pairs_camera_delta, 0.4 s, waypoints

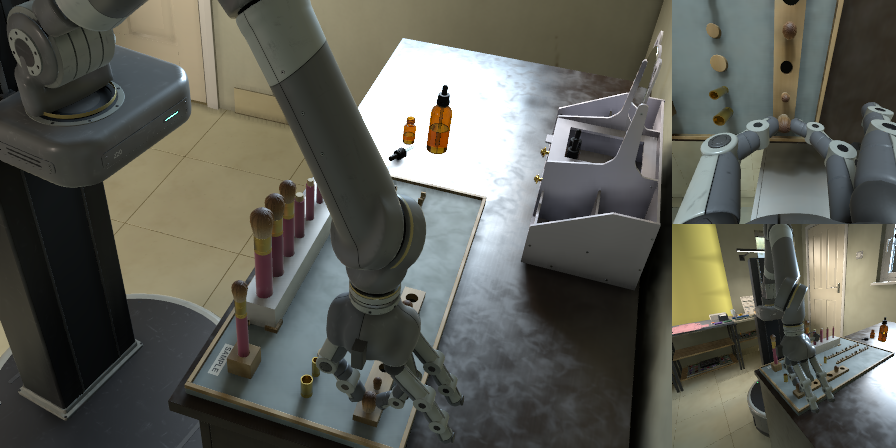R 45 221 998, 0 77 64, 94 21 -26, 13, tips 0 -18 174, 30 107 171, 0 17 177, -30 108 169. Base. Camera 865, 3 -77 -64

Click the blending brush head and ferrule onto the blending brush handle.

position x=-11 y=-20 z=-11 rotation rx=-0.1 ry=+1.2 rz=+0.9 grip=-13 thumb thumb_x=+0 thumb_y=+38 thumb_z=-23 index index_x=+0 index_y=+1 index_z=+0 middle middle_x=+0 middle_y=-57 middle_z=-43 ring ring_x=+0 ring_y=-11 ring_z=+7 | base forward=+0 left=+0 turn_left=+0.0
